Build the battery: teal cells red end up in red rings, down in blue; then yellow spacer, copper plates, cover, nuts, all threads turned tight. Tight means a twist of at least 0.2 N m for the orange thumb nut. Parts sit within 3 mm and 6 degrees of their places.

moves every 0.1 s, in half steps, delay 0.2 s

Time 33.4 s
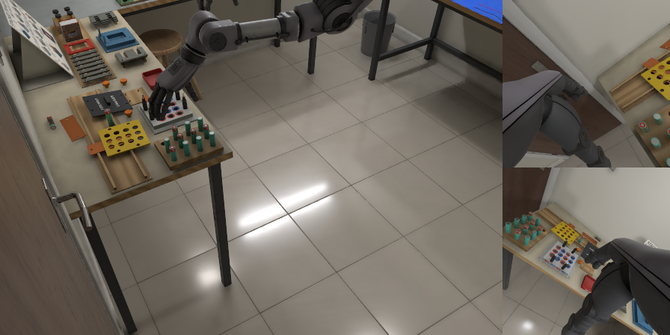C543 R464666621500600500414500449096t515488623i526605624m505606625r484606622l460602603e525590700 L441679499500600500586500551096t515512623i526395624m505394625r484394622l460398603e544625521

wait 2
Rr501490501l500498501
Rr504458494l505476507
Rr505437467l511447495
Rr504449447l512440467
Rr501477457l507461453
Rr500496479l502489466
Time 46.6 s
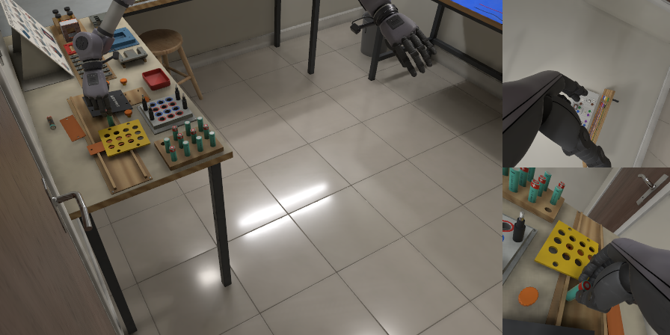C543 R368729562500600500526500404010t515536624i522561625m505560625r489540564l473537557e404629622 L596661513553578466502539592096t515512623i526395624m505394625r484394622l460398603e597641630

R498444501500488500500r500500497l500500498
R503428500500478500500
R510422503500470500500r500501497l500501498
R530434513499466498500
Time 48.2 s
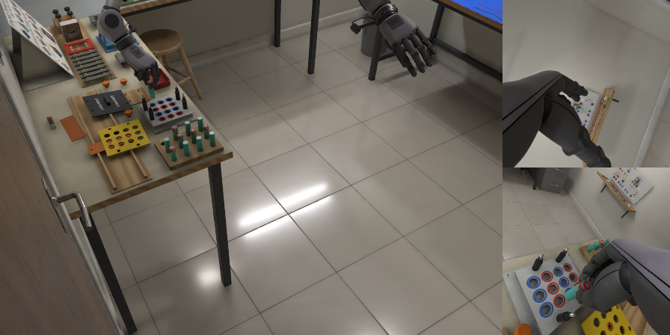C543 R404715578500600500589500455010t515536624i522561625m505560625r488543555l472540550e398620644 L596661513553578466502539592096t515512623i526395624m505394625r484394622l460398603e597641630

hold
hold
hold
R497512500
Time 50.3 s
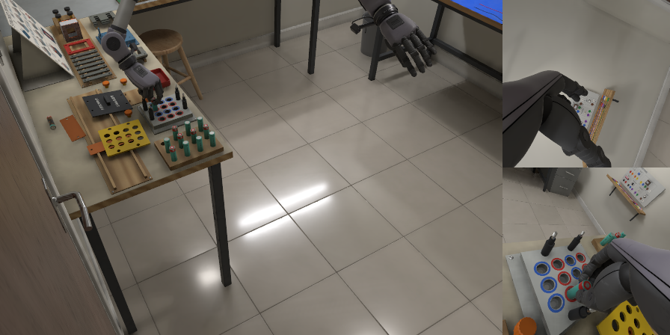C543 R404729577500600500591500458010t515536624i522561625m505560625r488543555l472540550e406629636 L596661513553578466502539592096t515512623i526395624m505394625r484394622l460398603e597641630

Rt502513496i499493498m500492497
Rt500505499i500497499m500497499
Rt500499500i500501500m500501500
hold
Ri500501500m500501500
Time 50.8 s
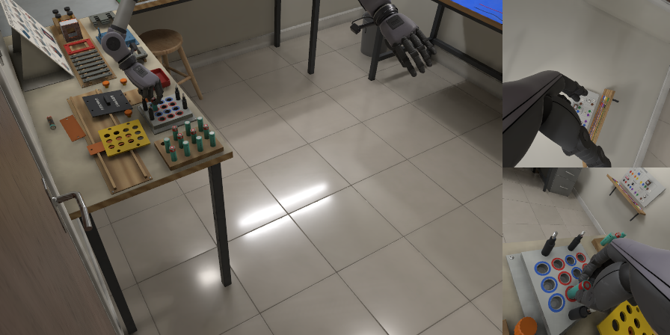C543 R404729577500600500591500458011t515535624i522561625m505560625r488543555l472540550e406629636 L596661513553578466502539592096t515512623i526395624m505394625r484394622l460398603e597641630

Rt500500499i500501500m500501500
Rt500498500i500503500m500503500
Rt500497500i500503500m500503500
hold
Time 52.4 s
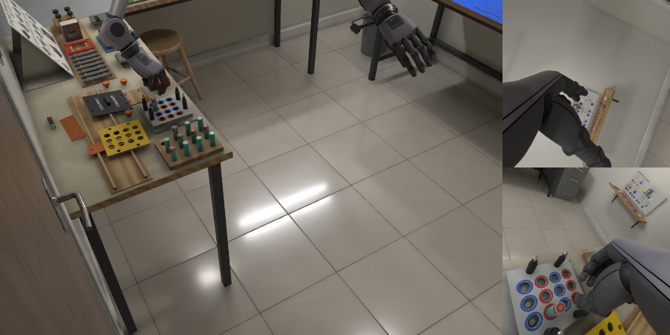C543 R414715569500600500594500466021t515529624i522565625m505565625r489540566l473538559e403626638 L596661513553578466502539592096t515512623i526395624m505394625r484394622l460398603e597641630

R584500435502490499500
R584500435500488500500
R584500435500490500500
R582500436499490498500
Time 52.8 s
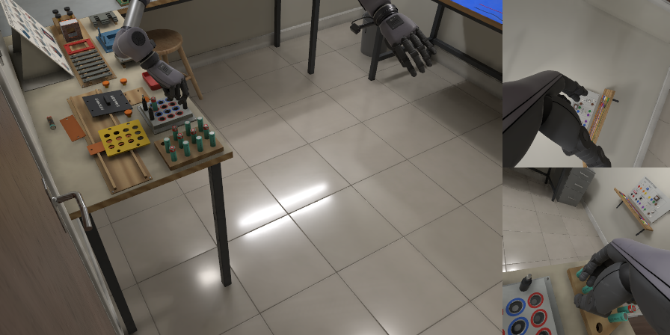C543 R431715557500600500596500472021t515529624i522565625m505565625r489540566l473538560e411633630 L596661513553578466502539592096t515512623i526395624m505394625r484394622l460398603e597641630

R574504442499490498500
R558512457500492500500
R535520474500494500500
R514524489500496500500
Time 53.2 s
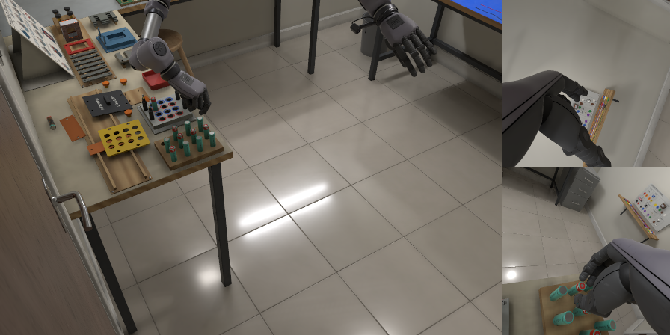C543 R450716542500600500598500480021t515529624i522565625m505565625r489540566l473538560e426641615 L596661513553578466502539592096t515512623i526395624m505394625r484394622l460398603e597641630

R502516499
hold
hold
hold
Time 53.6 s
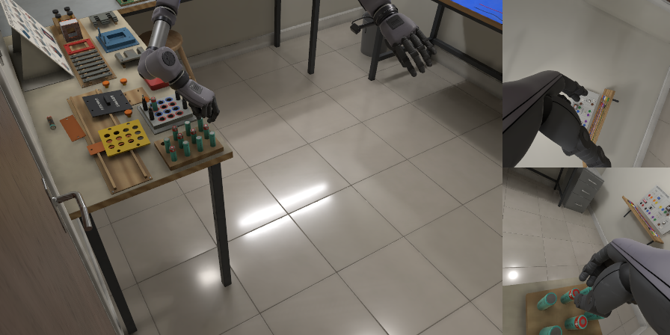C543 R453720539500600500599500483021t515529624i522565625m505565625r489540566l473538560e429641612 L596661513553578466502539592096t515512623i526395624m505394625r484394622l460398603e597641630

R500510500t500498500i500502500m500502500
R502522499t500497500i500503500m500503500
R502530499t500497500
R502532499
R500528500
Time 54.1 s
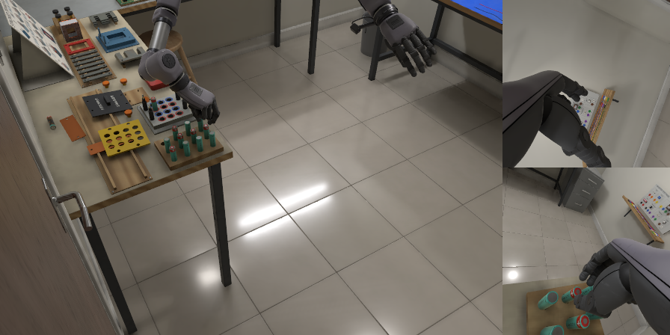C543 R453722539500600500599500483024t515528624i522567625m505566625r489540566l473538560e430642611 L596661513553578466502539592096t515512623i526395624m505394625r484394622l460398603e597641630

R501524502
R500514500
hold
hold
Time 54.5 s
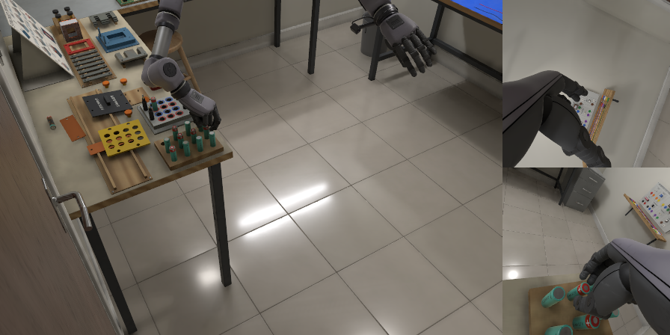C543 R453729540500600500599500483027t515526624i522568625m505568626r489540566l473538560e432642608 L596661513553578466502539592096t515512623i526395624m505394625r484394622l460398603e597641630

hold
Rt500502500i500499500m500498500
Rt500505500i500496500m500495500
Rm500495500
Rt500504500i500496500m500494500
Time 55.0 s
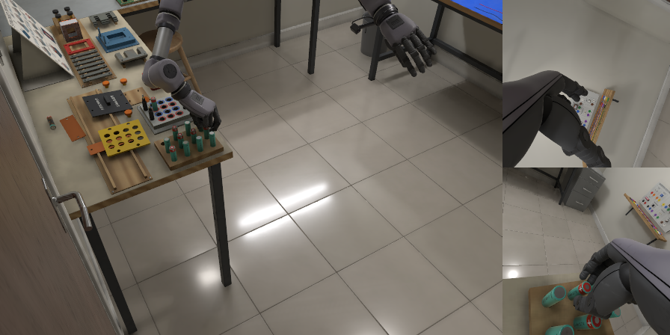C543 R453729539500600500599500483026t515527624i522567625m505567626r489540566l473538560e432642607 L596661513553578466502539592096t515512623i526395624m505394625r484394622l460398603e597641630

Rt500504500i500496500m500494500
Ri500496500m500494500
Rt500501500i500496500m500499499
Rt500499500i500495500m500500499
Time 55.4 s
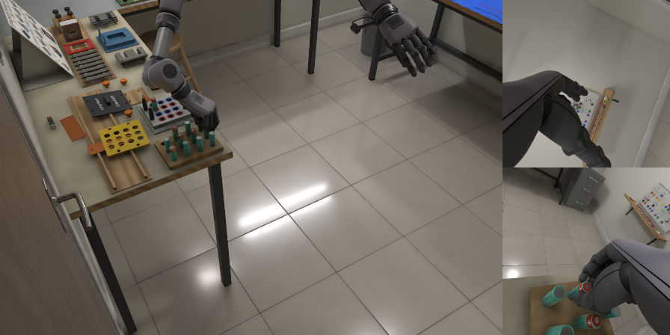C543 R453729539500600500599500483015t515532624i522562625m505560626r489540566l473538560e432642607 L596661513553578466502539592096t515512623i526395624m505394625r484394622l460398603e597641630

Ri500495500
Rt500505499i500499499m500497499
Rt501514496i500497498m500494498r500500498l500500498
Rr500500497
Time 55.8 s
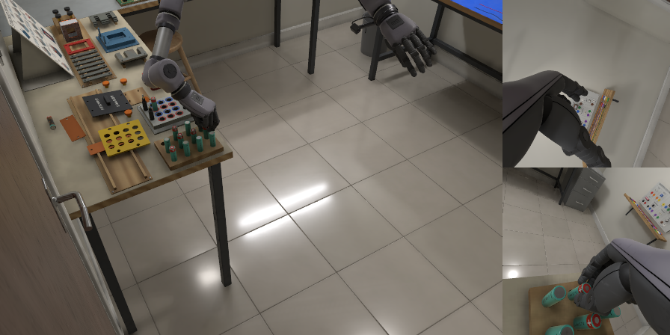C543 R453729539500600500599500483014t515530625i521558626m505560625r489540566l473538560e432642607 L596661513553578466502539592096t515512623i526395624m505394625r484394622l460398603e597641630

R500498500t501514496i500495498m500493497l500500497
R500486500m500492497r500500497
R500472500r500500497l500500498
R500454500i500494498l500500498
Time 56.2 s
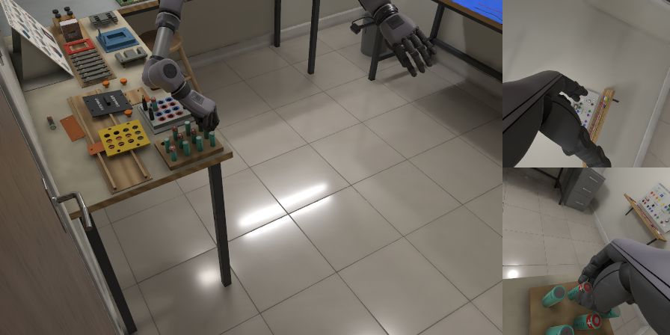C543 R453729539500600500599500483011t515533624i522559625m505559625r489540563l473538557e432642607 L596661513553578466502539592096t515512623i526395624m505394625r484394622l460398603e597641630

R498438501500504500500m500492496r500500497l500500498
R492424503500506500500t501515495m500491496l500500498
R483422510502508499500t502517494i499493497m500490495r500501497l500501498
R458440524502510499500t502519493i499492497l500501498
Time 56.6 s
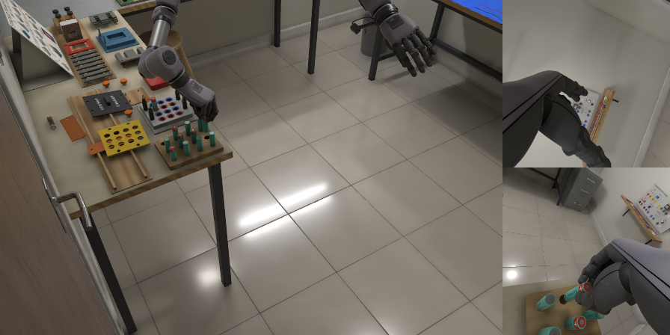C543 R453717540499600500598500481011t515533624i521559625m505559625r489540559l473538555e429641613 L596661513553578466502539592096t515512623i526395624m505394625r484394622l460398603e597641630

R434464539502512499500m500489495l500501498
R415482550499512498500r500501499
R408494553499510498500l500501499
R406500555500510500500
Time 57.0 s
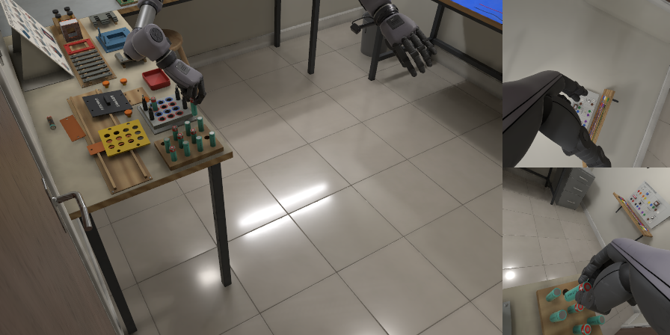C543 R442706546500600500596500473010t515534624i521558624m505559625r488541557l473539552e418637622 L596661513553578466502539592096t515512623i526395624m505394625r484394622l460398603e597641630

R407504552500510500500r500501499l500501499
R414510549500510500500
R423518544501510502500
R447538532501510502500
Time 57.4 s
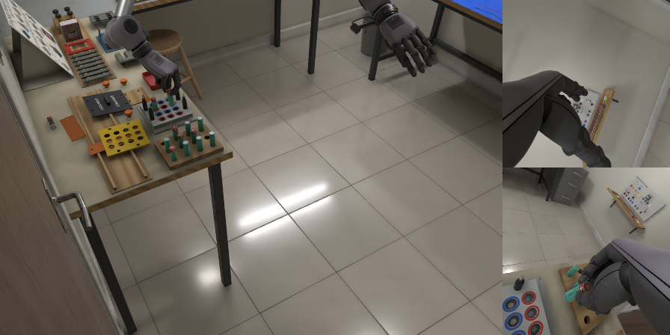C543 R422706557501600500594499466010t515534624i521559624m505559625r488542556l472540551e403627633 L596661513553578466502539592096t515512623i526395624m505394625r484394622l460398603e597641630

R471556519500510500500
R490552507
R498534501498504501500
R499518498
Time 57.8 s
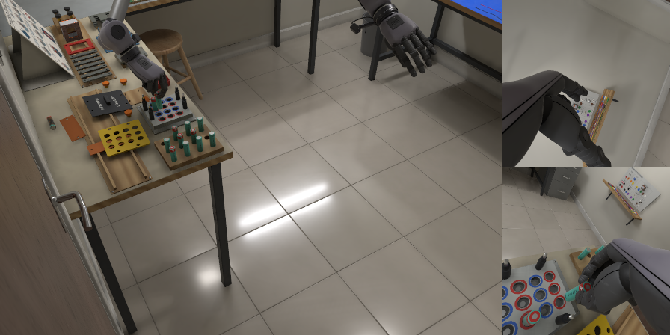C543 R412715564501600500591499459010t515534624i521559624m505559625r488543556l472540551e401625636 L596661513553578466502539592096t515512623i526395624m505394625r484394622l460398603e597641630

R502506499501500502500
hold
hold
R500510503498500501500
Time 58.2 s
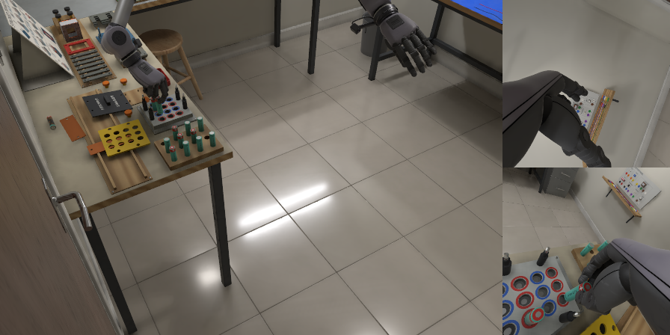C543 R412718563500600500591500458010t515534624i521559624m505559625r488543556l472540551e404628634 L596661513553578466502539592096t515512623i526395624m505394625r484394622l460398603e597641630

R502522503496500501500
R504528502
R500528500497500500500
R499522498498500501500
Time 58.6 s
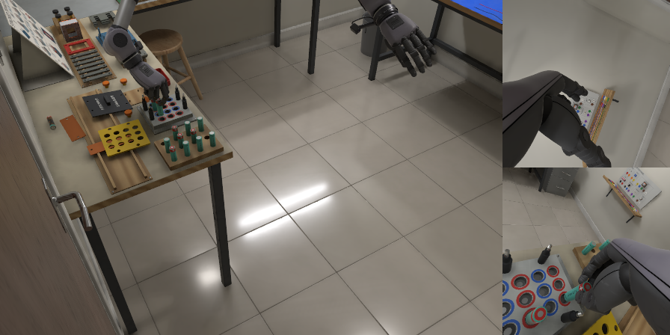C543 R412722564500600498591500458010t515534624i521559624m505559625r488543556l472540551e406630633 L596661513553578466502539592096t515512623i526395624m505394625r484394622l460398603e597641630

R500516500
R501510502
hold
Rt501518494m500488494
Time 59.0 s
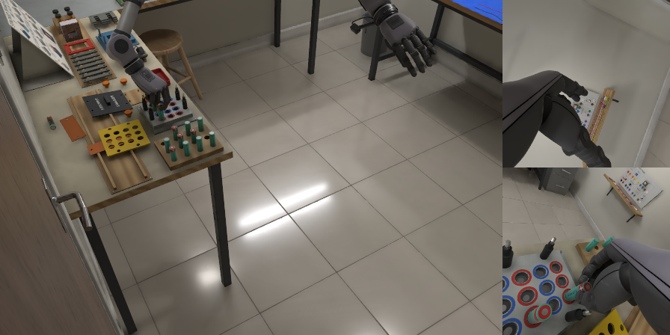C543 R412726564499600498591500458010t515534624i521559624m505559625r488543556l472540551e408631631 L596661513553578466502539592096t515512623i526395624m505394625r484394622l460398603e597641630

hold
hold
R499506498
R499512498
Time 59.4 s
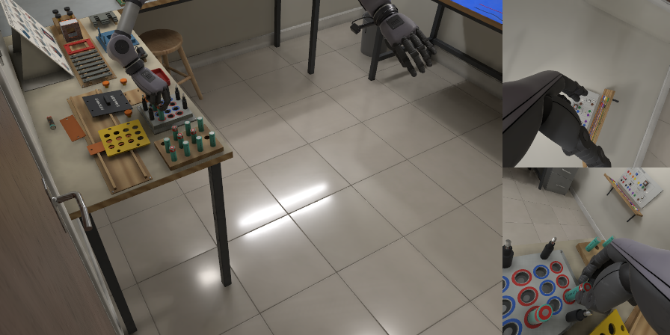C543 R412726564499600498591500458010t515534624i521558624m505559625r488543556l472540551e408631632 L596661513553578466502539592096t515512623i526395624m505394625r484394622l460398603e597641630

R502514499
R501512502
R500506500
hold
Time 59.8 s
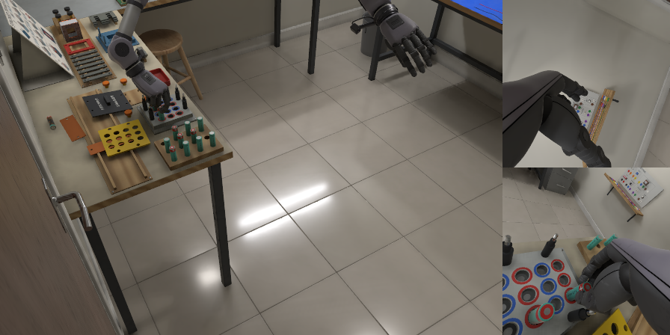C543 R412729564499600498591500458010t515534624i521558624m505559625r488543556l472540551e410633630 L596661513553578466502539592096t515512623i526395624m505394625r484394622l460398603e597641630

hold
R500500500
Rt501514496i500495499m500491496
Rt500505499i500498500m500497499
Rt500499500i500501500m500501500
hold
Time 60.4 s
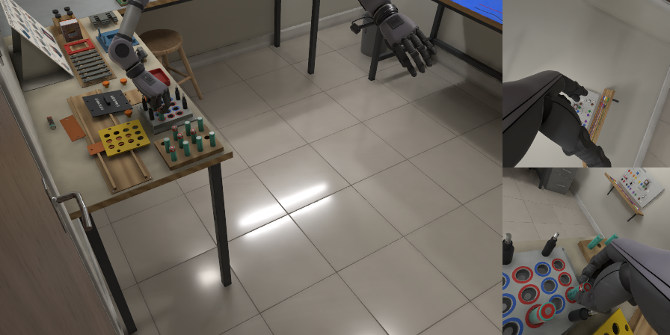C543 R412729564499600498591500458011t515533624i521559625m505559625r488543556l472540551e410633629 L596661513553578466502539592096t515512623i526395624m505394625r484394622l460398603e597641630

Rm500501500
Rt500499500i500501500
Rt500497500i500503500m500503500
Ri500504500
Ri500502500
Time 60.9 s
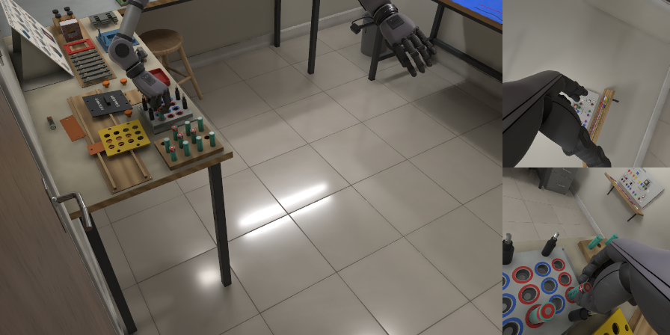C543 R412729564499600498591500458014t515531624i522560625m505561625r488543556l472540551e410633629 L596661513553578466502539592096t515512623i526395624m505394625r484394622l460398603e597641630

Ri500501500m500502500r500498505l500499504
R500498500i500501500r500497506l501498505
R500488500r500498508l501498507
R500474500r500500506
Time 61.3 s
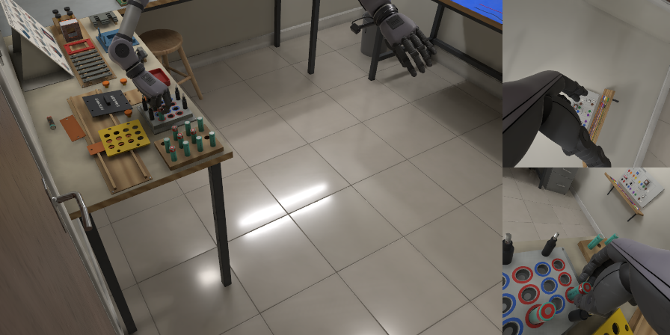C543 R412729564499600498591500458020t515529624i522563625m505564625r488542556l472540551e410633629 L596661513553578466502539592096t515512623i526395624m505394625r484394622l460398603e597641630

R498456501i500501501r500500504l500500503
R503444498500498500500
R523450491502496499500r500500501l500500501
R546466481502496499500
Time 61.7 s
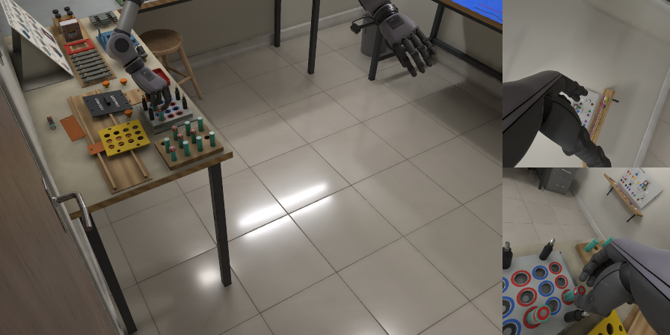C543 R412723564499600498591500458021t515529624i522564625m505565625r489540565l473538558e407630633 L596661513553578466502539592096t515512623i526395624m505394625r484394622l460398603e597641630

R570484470502496499500
R589494462502494499500
R596498459502494499500
R595500460502496499500
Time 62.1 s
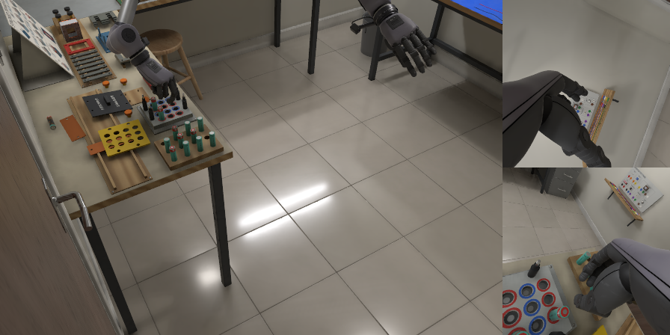C543 R424715559499600499592500462021t515529624i522565626m505565625r489540566l473538559e409632633 L596661513553578466502539592096t515512623i526395624m505394625r484394622l460398603e597641630

R584508465502496499500
R569514472502496499500
R540520483
R517522492499498498500
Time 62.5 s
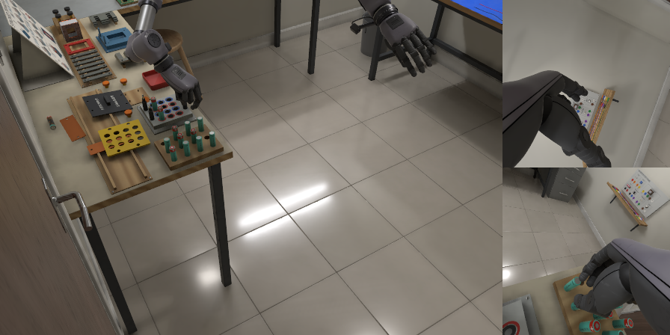C543 R443716551499600500594500465021t515529624i522565626m505565625r489540566l473538559e421639627 L596661513553578466502539592096t515512623i526395624m505394625r484394622l460398603e597641630

R503516500
hold
hold
hold
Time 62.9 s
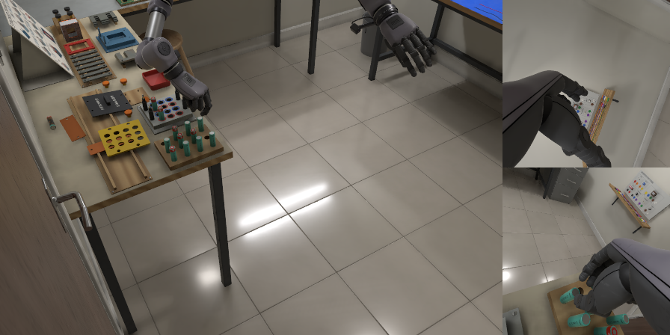C543 R447720549500600500594500466021t515529624i522565626m505565625r489540566l473538559e423640626 L596661513553578466502539592096t515512623i526395624m505394625r484394622l460398603e597641630

R500510500t500497500i500503500m500503500
R502522499
R502528499
R502532499
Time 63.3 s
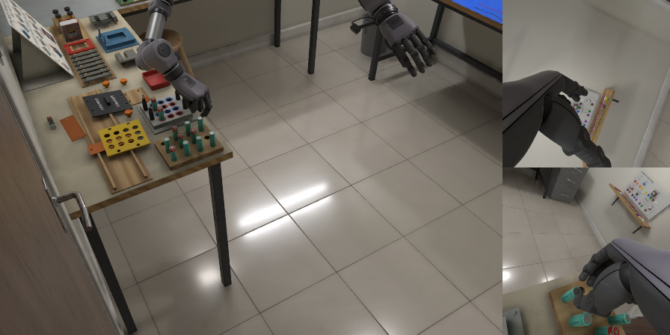C543 R447722549500600500594500466024t515527624i522566626m505566625r489540566l473538559e424640625 L596661513553578466502539592096t515512623i526395624m505394625r484394622l460398603e597641630

R500530500
R500522500
R500512500
hold
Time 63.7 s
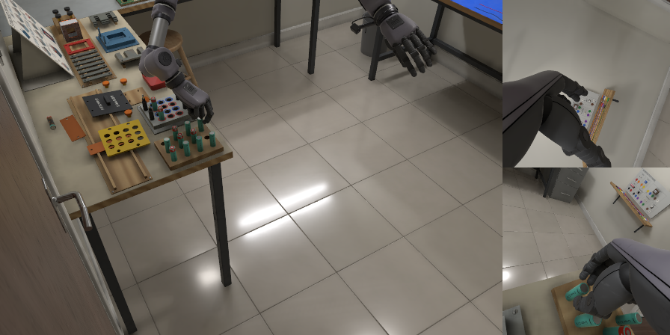C543 R447728549500600500594500466027t515526624i522568626m505567625r489540566l473538559e427641622 L596661513553578466502539592096t515512623i526395624m505394625r484394622l460398603e597641630

R500500500
hold
Rt500503500i500497500m500498500
Rt500506500i499493500m500495500
Rm500495500
Rt500505500i499493500m500495500
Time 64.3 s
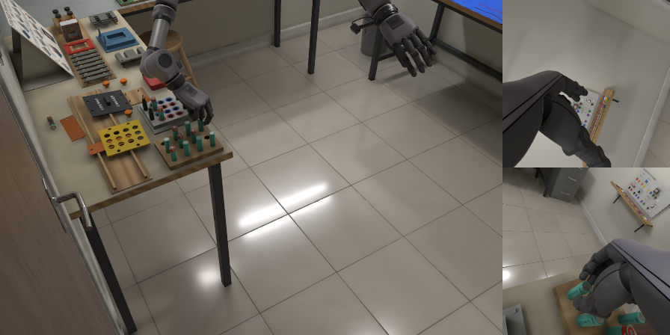C543 R447729549500600500594500466025t515527624i522566626m505567625r489540566l473538559e427641621 L596661513553578466502539592096t515512623i526395624m505394625r484394622l460398603e597641630

Rt500504500i499493500m500494500
Rt500502500i500497499m500495500
Rt500499500i500499499m500494500
Rt501506499i500494499m500498499
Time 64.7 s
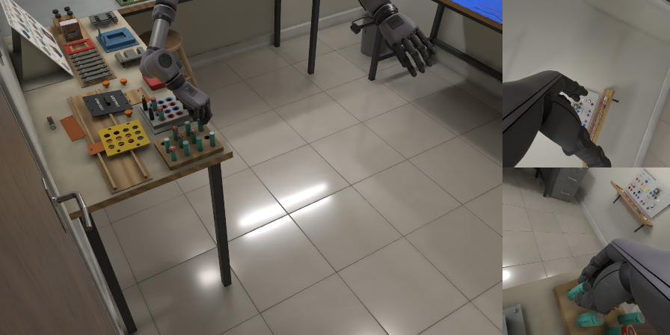C543 R447729549500600500594500466014t515531625i521559627m505560626r489540566l473538559e427641621 L596661513553578466502539592096t515512623i526395624m505394625r484394622l460398603e597641630

Rt502514496i499490498m500496497r500500498l500500498
Rt502518494i499490497m500495496r500500497
R500498500l500500497
R500488500i499490496r500500497
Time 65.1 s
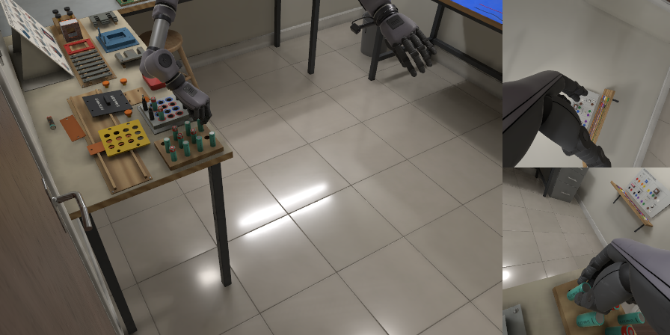C543 R447729549500600500594500466012t515532625i521558626m505558625r489540565l473538558e427641621 L596661513553578466502539592096t515512623i526395624m505394625r484394622l460398603e597641630

R500474500500498500500i499489496r500500497l500500498
R500456500500496500500m500494497l500500498
R497440500500492500500t502516495r500500497l500500498
R494428502500488500500t502518494i499488496m500493497l500501498
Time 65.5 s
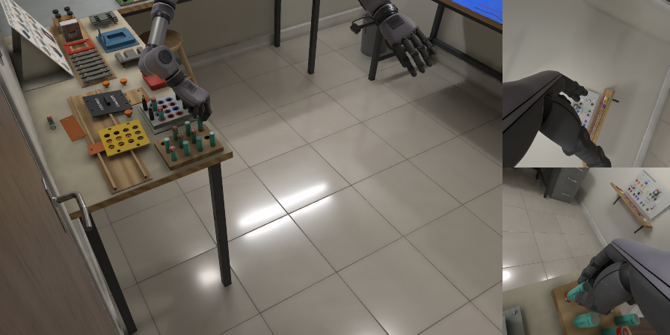C543 R448723549500600500595500468011t515533624i521558626m505558625r489540561l473538555e425641624 L596661513553578466502539592096t515512623i526395624m505394625r484394622l460398603e597641630

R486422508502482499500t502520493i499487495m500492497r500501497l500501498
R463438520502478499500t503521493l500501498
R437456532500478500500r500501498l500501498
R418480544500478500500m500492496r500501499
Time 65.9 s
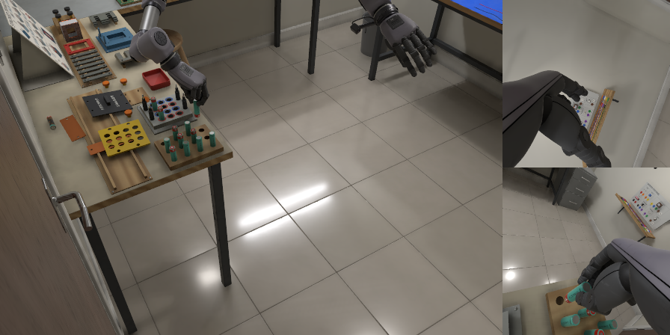C543 R445709550500600500597500478011t514533624i521558626m505558625r488541558l473539553e419638627 L596661513553578466502539592096t515512623i526395624m505394625r484394622l460398603e597641630

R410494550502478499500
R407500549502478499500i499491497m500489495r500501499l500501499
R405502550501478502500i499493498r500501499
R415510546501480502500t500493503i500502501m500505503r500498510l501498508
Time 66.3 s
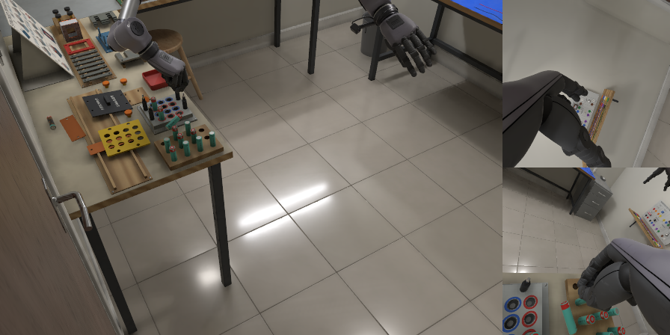C543 R427705560500600500600499494000t515543622i521552624m505552622r488542556l472539551e406630630 L596661513553578466502539592096t515512623i526395624m505394625r484394622l460398603e597641630

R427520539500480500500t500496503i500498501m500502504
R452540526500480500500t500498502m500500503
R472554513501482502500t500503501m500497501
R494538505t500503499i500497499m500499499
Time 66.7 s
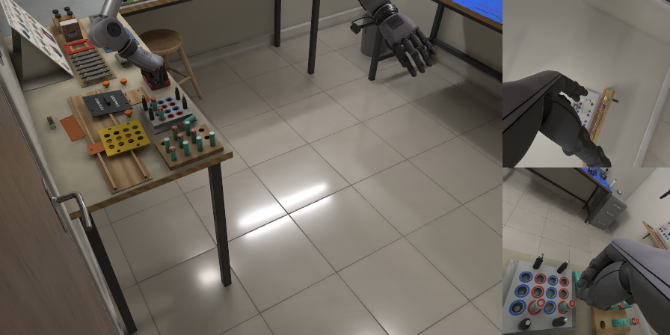C543 R410708569500600500600500510000t515539624i521553626m505554625r489540565l473537558e399624631 L596661513553578466502539592096t515512623i526395624m505394625r484394622l460398603e597641630

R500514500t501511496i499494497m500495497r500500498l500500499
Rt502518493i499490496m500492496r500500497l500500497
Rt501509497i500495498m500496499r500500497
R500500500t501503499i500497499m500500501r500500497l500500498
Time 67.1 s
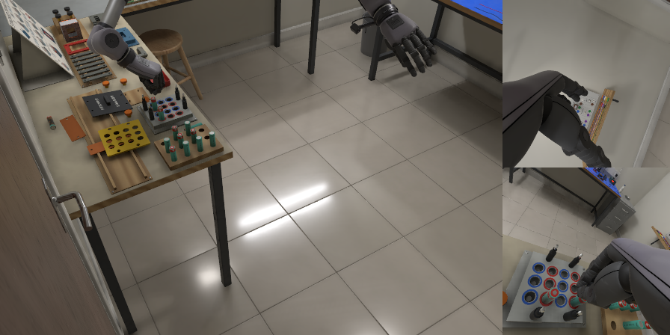C543 R408715570500600500599500516000t515542624i521551625m505550624r489540565l473537559e402627626 L596661513553578466502539592096t515512623i526395624m505394625r484394622l460398603e597641630

Rt501502499i500497499r500500497l500500498
Ri500498499l500501498
Rt500499500i500503501m500499499
Rt500486503i502518504m500491488
